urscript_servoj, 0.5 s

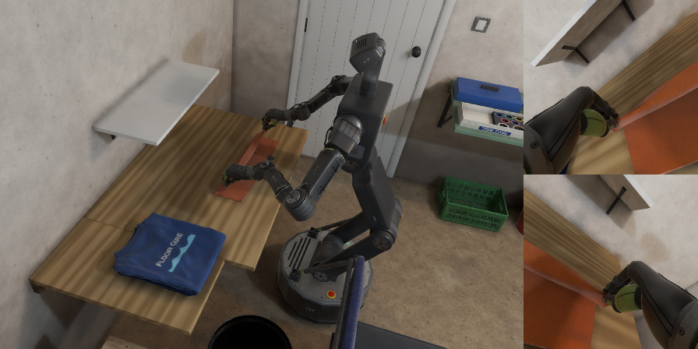R joints 43 50 -79 121 -10 -70 86, 481 -170 87, 41 -1 -91, 91 0 41, 0, tips 16 39 125, 22 52 126, 5 51 127, -12 47 121, -28 49 109. L joints 22 67 -55 122 -9 -50 82, 469 286 87, 41 1 -91, -91 0 -41, 0, tips 15 -41 125, 22 -54 127, 3 -50 125, -13 -47 122, -28 -49 110. Torso joints 467. Base. Camera -105 1557 1327, 24 -72 -65, -92 -38 7
servoj([0.7507, 0.8760, -1.3747, 2.1187, -0.1828, -1.2294, 1.5005]) # right
rq_move(255) # right
set_thumb([0.016, 0.039, 0.125]) # right
set_index([0.022, 0.052, 0.126]) # right
set_middle([0.005, 0.051, 0.127]) # right
set_ring([-0.012, 0.047, 0.121]) # right
set_little([-0.028, 0.049, 0.109]) # right
servoj([0.3767, 1.1745, -0.9578, 2.1254, -0.1514, -0.8770, 1.4368]) # left
rq_move(255) # left
set_thumb([0.015, -0.041, 0.125]) # left
set_index([0.022, -0.054, 0.127]) # left
set_middle([0.003, -0.050, 0.125]) # left
set_ring([-0.013, -0.047, 0.122]) # left
set_little([-0.028, -0.049, 0.110]) # left
set_torso([0.467])
set_base([0.000, 0.000, 0.0000])

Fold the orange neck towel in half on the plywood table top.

servoj([0.6274, 0.8821, -1.4404, 2.1058, -0.5208, -1.2279, 1.6619]) # right
set_thumb([0.022, 0.084, 0.097]) # right
set_index([0.018, 0.024, 0.111]) # right
set_middle([0.005, 0.036, 0.118]) # right
set_ring([-0.012, 0.046, 0.121]) # right
set_little([-0.028, 0.050, 0.109]) # right
servoj([0.1687, 1.1598, -0.9247, 2.1140, -0.5689, -0.8646, 1.6966]) # left
set_thumb([0.021, -0.085, 0.096]) # left
set_index([0.018, -0.025, 0.112]) # left
set_middle([0.005, -0.037, 0.118]) # left
set_little([-0.028, -0.050, 0.110]) # left
set_base([0.000, 0.000, -0.0002])
